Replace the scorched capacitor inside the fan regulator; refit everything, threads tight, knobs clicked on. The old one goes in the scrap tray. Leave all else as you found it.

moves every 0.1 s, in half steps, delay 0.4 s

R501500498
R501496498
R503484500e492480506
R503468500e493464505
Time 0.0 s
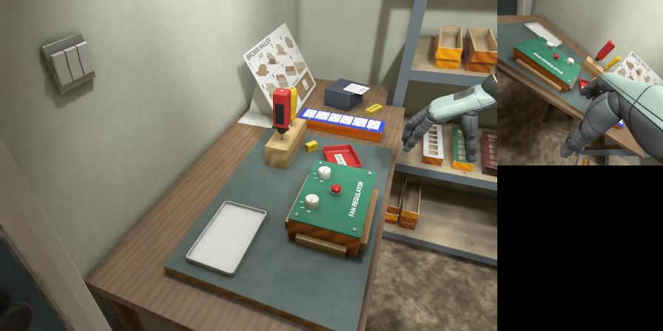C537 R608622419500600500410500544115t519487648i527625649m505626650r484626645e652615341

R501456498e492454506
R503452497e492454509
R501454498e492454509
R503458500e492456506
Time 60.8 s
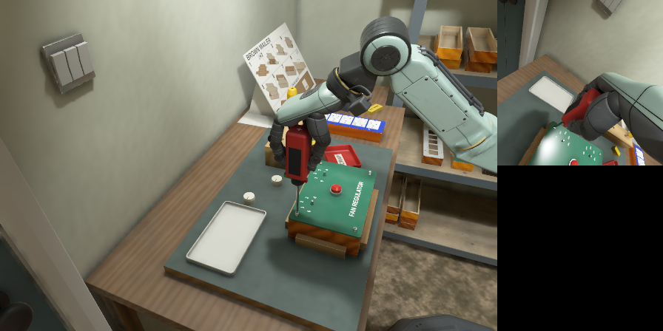C537 R519602390499600500409499542035t524527649i530581650m509580649r486552567e618596374

hold
R502510501
R502500501
R500492500
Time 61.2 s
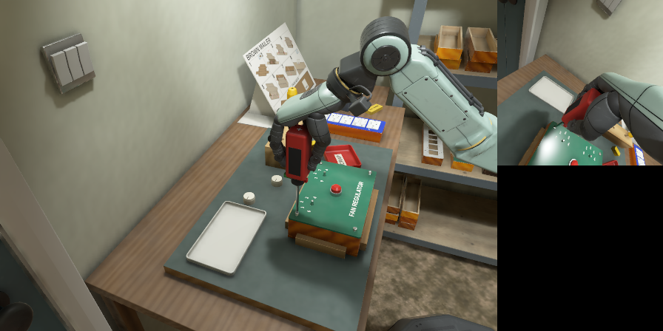C537 R519602390499600500409499542035t524527649i530581650m509580649r486552567e618596374

R500486500
R500482500
R503482503
R511484518
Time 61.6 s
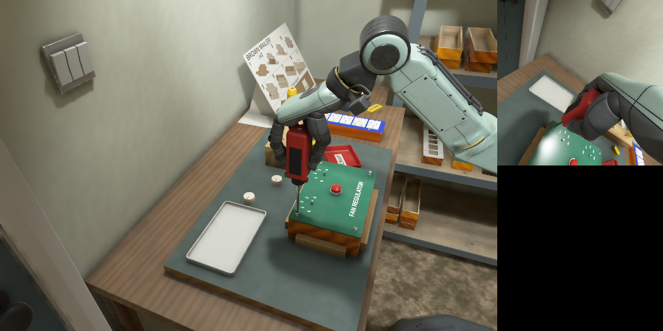C537 R519602390500600500409500542035t524527649i530581650m509580649r486552567e618596374

R519488537
R529496556
R538504569
R541506572
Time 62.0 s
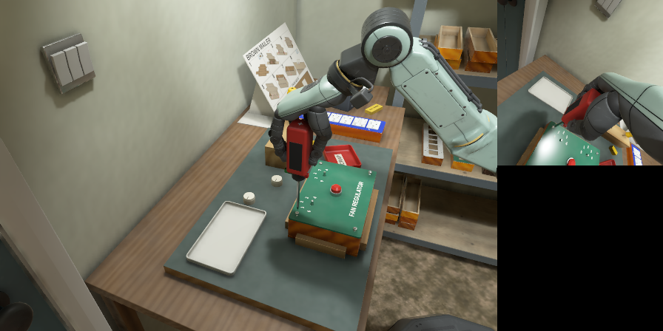C537 R520599391500600500409500542035t524527649i530581650m509580649r486552567e616595374

R538508566
R528506553
R520504538
R510500519
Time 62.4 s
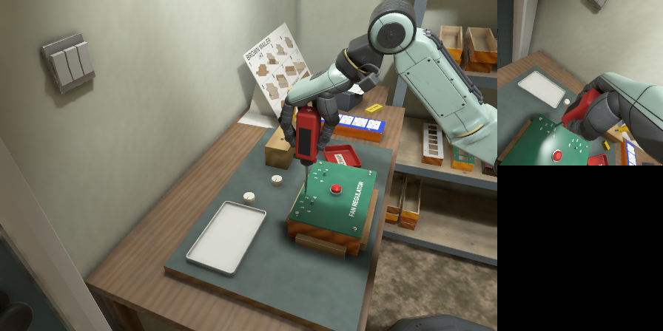C537 R527599404500600500409500542035t524527649i530581650m509580649r486552567e620596378

R505498504
R501498498
hold
hold
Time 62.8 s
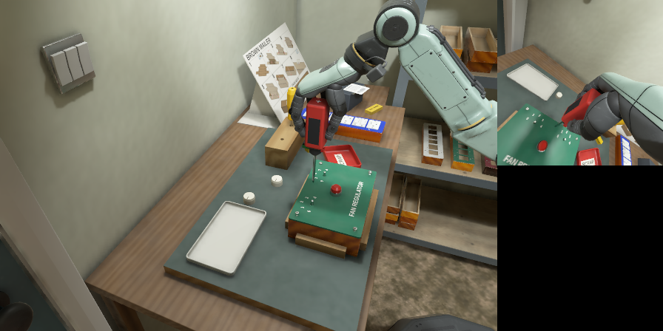C537 R532600414500600500409500542035t524527649i530581650m509580649r486552567e624597381

hold
R511498527
R522500558
R529500574
R529500577
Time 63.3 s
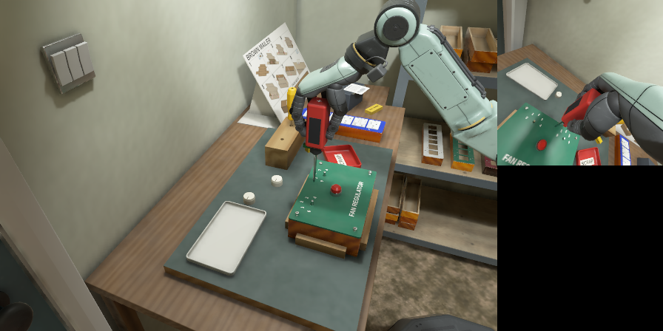C537 R533600415500600500409500542035t524527649i530581650m509580649r486552567e624597381

R527500570
R522500555
R511500530
R505504510
